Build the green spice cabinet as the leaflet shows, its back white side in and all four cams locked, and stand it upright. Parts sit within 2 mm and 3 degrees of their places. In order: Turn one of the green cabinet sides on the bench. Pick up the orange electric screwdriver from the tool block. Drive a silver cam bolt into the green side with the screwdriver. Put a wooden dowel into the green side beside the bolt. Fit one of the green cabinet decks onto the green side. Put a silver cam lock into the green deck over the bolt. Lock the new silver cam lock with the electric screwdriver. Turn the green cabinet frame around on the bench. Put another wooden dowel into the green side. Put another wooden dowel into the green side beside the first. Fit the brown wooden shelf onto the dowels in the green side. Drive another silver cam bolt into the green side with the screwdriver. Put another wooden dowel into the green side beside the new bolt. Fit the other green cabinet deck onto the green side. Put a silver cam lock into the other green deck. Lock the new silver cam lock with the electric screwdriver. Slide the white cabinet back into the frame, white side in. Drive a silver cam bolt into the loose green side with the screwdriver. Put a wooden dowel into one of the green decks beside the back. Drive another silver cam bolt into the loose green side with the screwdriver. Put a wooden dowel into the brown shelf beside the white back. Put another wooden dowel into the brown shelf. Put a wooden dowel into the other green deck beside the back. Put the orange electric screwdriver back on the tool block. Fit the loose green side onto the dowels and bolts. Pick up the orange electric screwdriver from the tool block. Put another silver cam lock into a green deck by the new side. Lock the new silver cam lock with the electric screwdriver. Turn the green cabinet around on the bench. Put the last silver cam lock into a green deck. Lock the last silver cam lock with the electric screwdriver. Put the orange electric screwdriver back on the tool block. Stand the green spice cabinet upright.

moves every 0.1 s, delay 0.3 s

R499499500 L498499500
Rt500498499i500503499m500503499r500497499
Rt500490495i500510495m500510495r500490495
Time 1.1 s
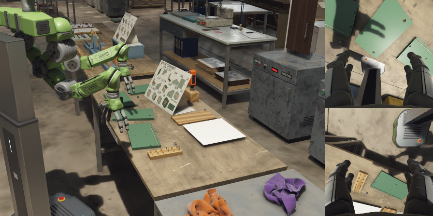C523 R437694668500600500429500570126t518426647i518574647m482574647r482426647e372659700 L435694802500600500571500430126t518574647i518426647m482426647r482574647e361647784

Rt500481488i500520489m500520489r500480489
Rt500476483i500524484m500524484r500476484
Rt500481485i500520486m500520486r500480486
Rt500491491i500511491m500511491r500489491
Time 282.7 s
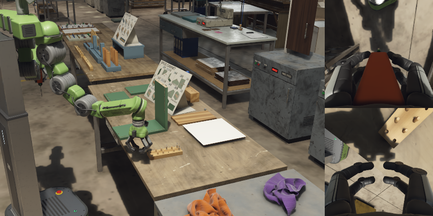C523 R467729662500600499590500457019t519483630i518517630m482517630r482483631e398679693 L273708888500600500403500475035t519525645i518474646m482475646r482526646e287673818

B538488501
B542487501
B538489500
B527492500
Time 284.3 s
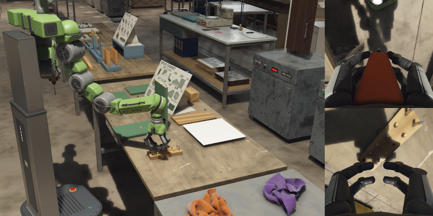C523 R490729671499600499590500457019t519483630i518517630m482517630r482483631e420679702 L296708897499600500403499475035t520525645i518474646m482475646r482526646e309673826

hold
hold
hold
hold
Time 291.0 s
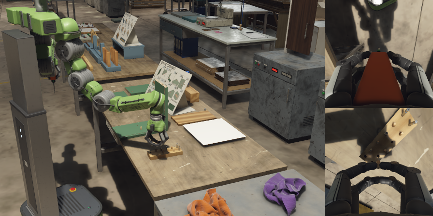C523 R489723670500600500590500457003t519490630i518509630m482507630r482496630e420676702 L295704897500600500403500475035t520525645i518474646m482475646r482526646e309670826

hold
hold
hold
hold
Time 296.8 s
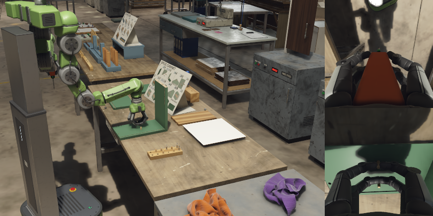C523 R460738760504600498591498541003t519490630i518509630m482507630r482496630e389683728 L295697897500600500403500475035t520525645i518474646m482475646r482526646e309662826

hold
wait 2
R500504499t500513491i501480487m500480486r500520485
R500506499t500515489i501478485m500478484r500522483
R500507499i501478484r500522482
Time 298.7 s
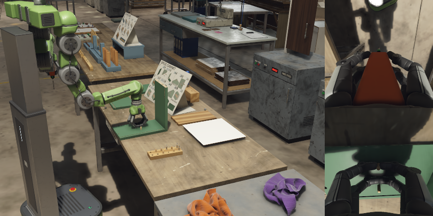C523 R460741761504600499591497541003t519490629i518509629m482506630r482496630e388683728 L295697897500600500403500475035t520525645i518474646m482475646r482526646e309662826

Rt500498500i500502500m500501499r500499499
Rt500497500i500503500m500502499r500498499
Rt500494500i500506500m500506499r500493499
R499500499t499492501i500508501m500509500r500488500
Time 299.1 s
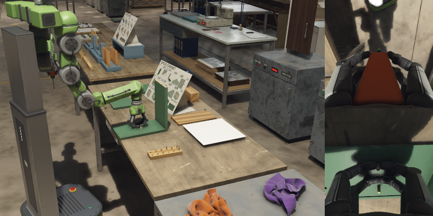C523 R460742761504600498591498541004t519489629i518509630m482508631r482495631e388683728 L295697897500600500403500475035t520525645i518474646m482475646r482526646e309662826

Rt499493502r500489501
Rt499495502
Rt500496503i500503501
Ri500501500
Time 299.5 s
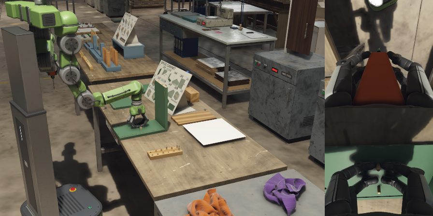C523 R460742760504600498591498541015t519483629i518514629m482513630r482489630e388683728 L295697897500600500403500475035t520525645i518474646m482475646r482526646e309662826

R500500498t500497502
R500496498t500497502
R499489499
R500479499499500500500t500501500
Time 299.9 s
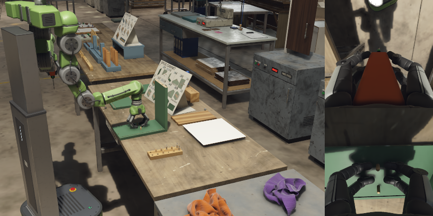C523 R460742761504600498591498541023t518479630i518518630m482518630r482482631e388683728 L295697897500600500403500475035t520525645i518474646m482475646r482526646e309662826

R500473499499500501500t500504499
R500476499t500505499
R500485499
R500493499
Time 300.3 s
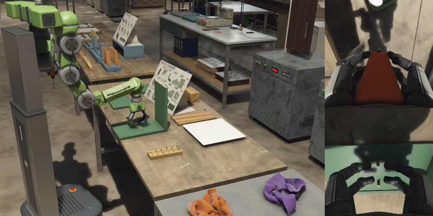C523 R460735760503600497591498541025t518478632i518518630m482518630r482482631e389683728 L295697897500600500403500475035t520525645i518474646m482475646r482526646e309662826

Lt498469486i501543478m501543477r501457477
Li501543478m501543477r501457477
Li501543478m501543477r501457477
Li501543478m501543477r501457477
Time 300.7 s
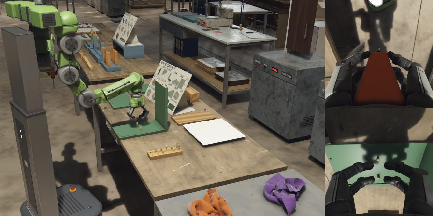C523 R459730760503600497591499541021t518482631i518518630m482518630r482482631e390681729 L295697897500600500403500475035t520525645i518474646m482475646r482526646e309662826

R500499499
hold
hold
hold
hold
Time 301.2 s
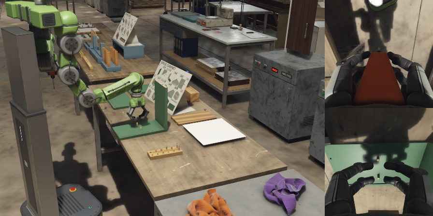C523 R460729760503600497591499541021t518482631i518518630m482518630r482482631e390681729 L295697897500600500403500475035t518525645i518474646m482475646r482526646e309662826

hold
hold
R500500498
hold
R500500498
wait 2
Rt500499500i500500501m500501501r500499500
Rt500489506i500510507m500511507r500489506
Rt500462512i500538514m500538514r500462514
Rt500439506i500567506m500567506r500433506
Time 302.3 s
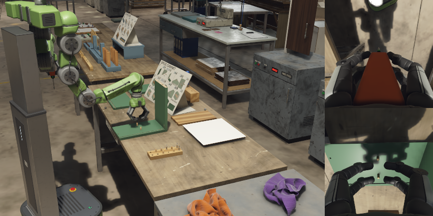C523 R460730760503600497591499541021t518482631i518518630m482518630r482482631e390681729 L295697897500600500403500475035t518525645i518474646m482475646r482526646e309662826

Rt500432490i500570492m500570492r500430492
Rt500454485i500546486m500546486r500454486
Rt500478488i500523487m500523487r500477487
Rt500493495m500509493
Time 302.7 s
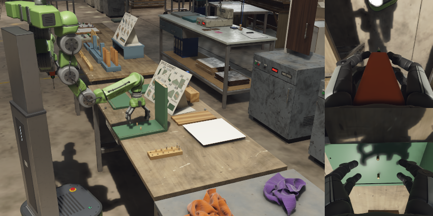C523 R460730760503600497591499541118t518433642i518567645m482567645r482433645e390681729 L295697897500600500403500475035t518525645i518474646m482475646r482526646e309662826

Rt500498498
R500499499t500502501i500498501m500498501r500502501
R499493501500497500500t500508507i500491505m500491505r500509505
R497485503500494500500t500512510i500488507m500487508r500512507
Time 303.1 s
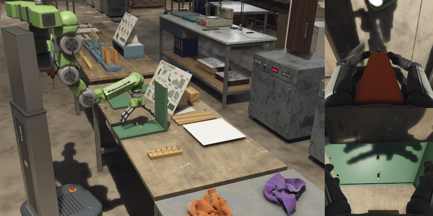C523 R460730760503600497591499541126t518399628i518601630m482602629r482399630e390681729 L295697897500600500403500475035t518525645i518474646m482475646r482526646e309662826

R495474505500489500500t500512510i500488508m500488508r500512508
R494465508500485501500t500513509i500489508m500488508r500511508
R495460511500482501500t500501501i500494504m500497502r500503502
R496459512500481501500t500507503i500488506m500488506r500512506
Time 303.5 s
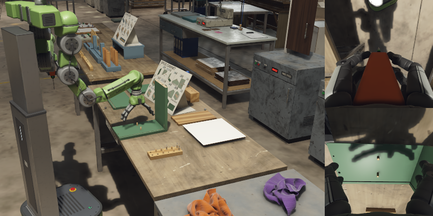C523 R459725762503600497588499547126t518408635i518592635m482592635r482408635e390681729 L295697897500600500403500475035t518525645i518474646m482475646r482526646e309662826

R499461513500482501500t500501500i500496502m500498501r500504502
R502463515500482501500t500504503i500497502m500496503r500504503
R505464518500481501500
R508465520500481501500t500500501m500500501r500501500
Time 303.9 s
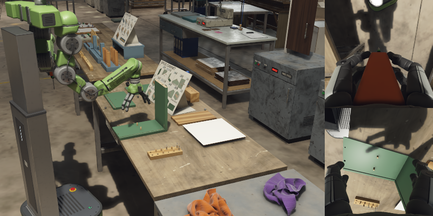C523 R457708767503600498573499569126t518417641i518581642m482582641r482418642e393674732 L295697897500600500403500475035t518525645i518474646m482475646r482526646e309662826

R512467522501482501500t500510504i500482506m500483506r500518506
R515469524501482501500t500502500i500500501m500499500r500501500
R519472526501481501500i500503499m500502499r500497499
R522474528501481500500t500496499
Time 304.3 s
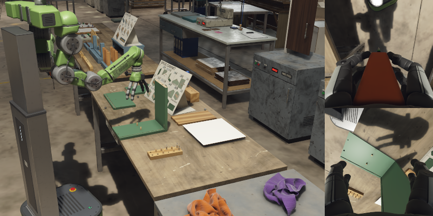C523 R460692776502600498550501586126t518418643i518580643m482581643r482421643e398660736 L295697897500600500403500475035t518525645i518474646m482475646r482526646e309662826

R525476530501482500500t500498500
R528477532500482500500
R529479532501482500500
R528481531501483500500
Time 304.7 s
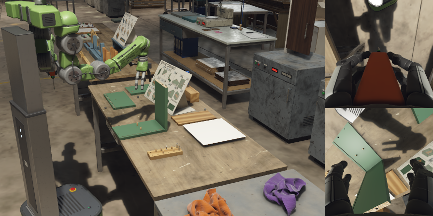C523 R469680788501600499524501597126t518420643i518579644m482579643r482421643e408647745 L295697897500600500403500475035t518525645i518474646m482475646r482526646e309662826

R522486523501487500500
R514490514501492499500
R506495505
R501499499501499499500
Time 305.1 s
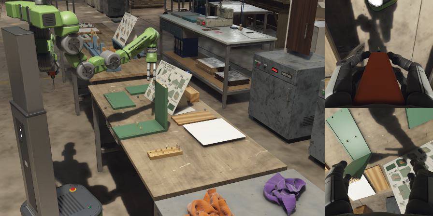C523 R481672803499600499498501600126t518420643i518580643m482580643r482421643e422635757 L295697897500600500403500475035t518525645i518474646m482475646r482526646e309662826

Lt501468485i499543478m499543477r499457477
hold
hold
B502495502
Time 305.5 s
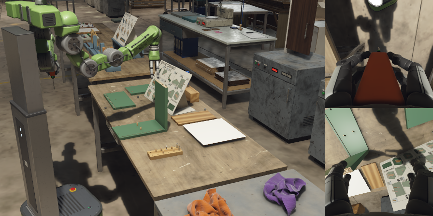C523 R484670805500600499492501600126t518420643i518580643m482580643r482421643e426632761 L295697897500600500403500475035t518525645i518474646m482475646r482526646e309662826

B504487506
B506477510
L503496496 B508469513
B510461516
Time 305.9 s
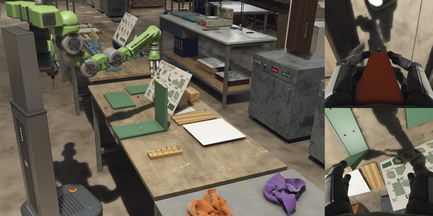C523 R484670806501600499492501600126t518420643i518580643m482580643r482421643e426632760 L295698896500600499403500474035t520525645i518474646m482475646r482526646e310662826

B512453519
B514447522
B515442525
B516439527
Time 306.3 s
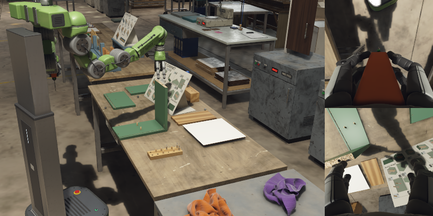C523 R494670803501600500488501599126t518420643i518580643m482580643r482421643e437633756 L301697885500600500405500470035t520525645i518474646m482475646r482526646e318662817

R500499499 B517437528
B518435528
B518435528
B518436527
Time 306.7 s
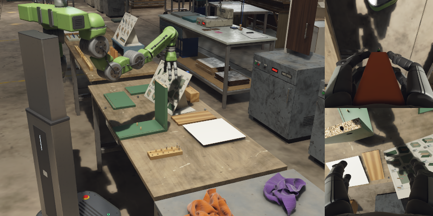C523 R511670800501600500480501598126t518420643i518580643m482580643r482421643e457633749 L312697867500600500407500463035t520525645i518474646m482475646r482526646e333662801

B517438526
B515443524
B514448522
B512455520
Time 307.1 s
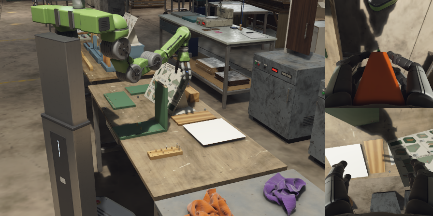C523 R531670798500600500472500596126t518420643i518580643m482580643r482421643e480632743 L327697848500600500411500455035t520525645i518474646m482475646r482526646e353662784

B510462517
B508469513
B506478509
B503487506
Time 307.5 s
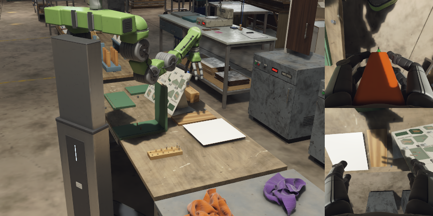C523 R546670797500600500465500594126t518420643i518580643m482580643r482421643e500632739 L339697834499600500414499449035t520525645i518474646m482475646r482526646e370662771

hold
hold
hold
hold
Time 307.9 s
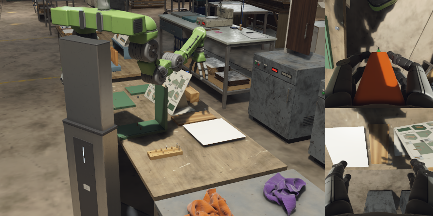C523 R552670798500600500463500593126t518420643i518580643m482580643r482421643e509632738 L344697829499600500415499447035t520525645i518474646m482475646r482526646e378662766

hold
hold
hold
hold
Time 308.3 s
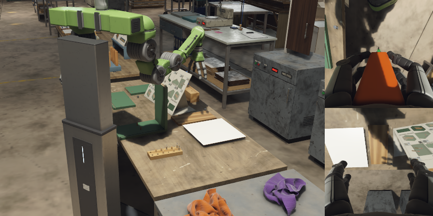C523 R550670798501600500463501593126t518420643i518580643m482580643r482421643e509632738 L343698829500600500415500447035t520525645i518474646m482475646r482526646e378662766

hold
hold
hold
hold
